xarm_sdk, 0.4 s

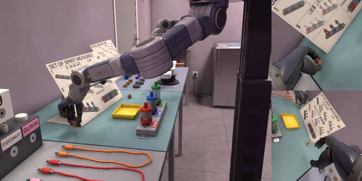R 392 -270 184, 0 1 -100, 82 57 0, 52, tips 15 13 124, 24 80 125, 7 81 125, -10 40 66, -22 39 60. L 574 271 47, 0 0 -100, -87 50 0, 15, tips 15 -31 124, 24 -60 125, 6 -60 125, -10 -41 57, -22 -41 52. Base. Camera 98 1115 447, 24 -93 -28, -97 -24 -4
right.set_servo_cartesian([392.4, -269.6, 183.6, 179.8, -0.5, 125.0])
right.set_gripper_position(463)
right.move_thumb(15.3, 13.3, 124.4)
right.move_index(23.5, 80.4, 125.1)
right.move_middle(6.8, 80.8, 125.5)
right.move_ring(-9.9, 40.3, 65.8)
right.move_little(-21.6, 38.9, 59.6)
left.set_servo_cartesian([574.2, 270.6, 46.8, 179.8, 0.1, -120.0])
left.set_gripper_position(129)
left.move_thumb(15.3, -30.6, 124.0)
left.move_index(23.8, -60.5, 125.4)
left.move_middle(6.4, -59.7, 125.1)
left.move_ring(-9.9, -41.1, 57.3)
left.move_little(-21.6, -41.2, 51.9)
base.move(0.0, 0.0, 0.0)

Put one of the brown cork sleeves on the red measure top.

right.set_servo_cartesian([392.4, -269.6, 183.7, 179.7, -0.5, 125.0])
right.move_thumb(15.2, 13.6, 124.4)
right.move_index(23.6, 80.8, 125.1)
right.move_middle(6.9, 80.7, 125.5)
right.move_ring(-10.0, 39.8, 66.1)
right.move_little(-21.4, 39.1, 59.9)
left.set_servo_cartesian([536.3, 260.7, 66.1, 178.7, 0.1, -129.6])
left.set_gripper_position(3)
left.move_thumb(17.0, -45.7, 119.4)
left.move_index(22.8, -51.5, 122.4)
left.move_middle(6.1, -52.9, 122.2)
left.move_ring(-10.5, -41.6, 56.9)
left.move_little(-21.5, -41.5, 51.1)
base.move(-0.2, 0.0, 0.0)
